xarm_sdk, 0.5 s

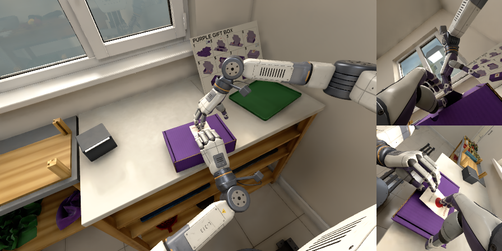R 565 -77 947, -4 -12 -99, 9 99 -13, 96, tips 15 -11 123, 21 103 125, 4 104 125, -13 106 122, -28 104 103. L 504 -17 960, 95 -9 -31, -31 3 -95, 22, tips 15 -25 125, 21 -63 125, 5 -62 125, -12 -63 121, -27 -65 109. Base. Camera 157 180 1440, 65 -24 -72, -43 -90 -9
right.set_servo_cartesian([565.2, -77.2, 946.7, -172.7, -1.6, 174.7])
right.set_gripper_position(850)
right.move_thumb(14.7, -11.3, 123.0)
right.move_index(21.0, 102.9, 125.2)
right.move_middle(4.3, 104.0, 125.0)
right.move_ring(-12.8, 105.6, 121.8)
right.move_little(-28.2, 103.9, 102.5)
left.set_servo_cartesian([503.6, -17.0, 960.1, -108.0, -0.1, -95.7])
left.set_gripper_position(197)
left.move_thumb(15.0, -25.1, 124.6)
left.move_index(21.0, -62.5, 125.1)
left.move_middle(4.6, -62.1, 125.1)
left.move_ring(-12.1, -63.1, 121.2)
left.move_little(-27.0, -65.2, 109.3)
base.move(0.0, 0.0, 0.0)

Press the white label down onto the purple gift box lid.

right.set_servo_cartesian([564.1, -79.2, 937.0, -170.8, -2.1, 174.3])
right.move_thumb(14.6, -10.9, 123.8)
right.move_index(21.5, 105.9, 123.8)
right.move_middle(3.4, 109.9, 126.0)
right.move_ring(-12.8, 105.5, 121.2)
right.move_little(-28.1, 104.1, 102.6)
left.set_servo_cartesian([479.4, -14.5, 962.0, -108.1, -0.2, -95.7])
left.set_gripper_position(56)
left.move_thumb(15.3, -31.8, 123.9)
left.move_index(20.9, -62.6, 125.0)
left.move_middle(3.6, -62.1, 125.1)
left.move_ring(-12.1, -63.2, 121.1)
left.move_little(-27.4, -64.9, 109.6)
base.move(0.0, -0.1, 0.0)
